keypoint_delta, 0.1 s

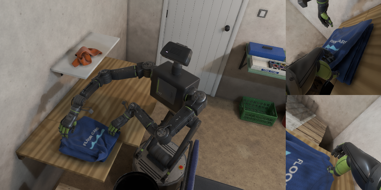R -382 1190 974, -12 98 -18, -42 -21 -88, 40, tips 15 19 124, 21 74 125, 4 74 125, -12 75 122, -27 77 109. L -110 1261 1073, -20 97 -14, 81 24 54, 39, tips 15 -20 125, 21 -74 126, 4 -74 125, -13 -75 122, -27 -76 110. Base. Camera 1327, 5 65 76, 100 -7 0

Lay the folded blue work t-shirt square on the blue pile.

R500500500502501504498499496t500500500i500500500r500500500l500500500 L500504500503501503496499498t500500500i500500500m500500500r500501500l500500500 B500500500
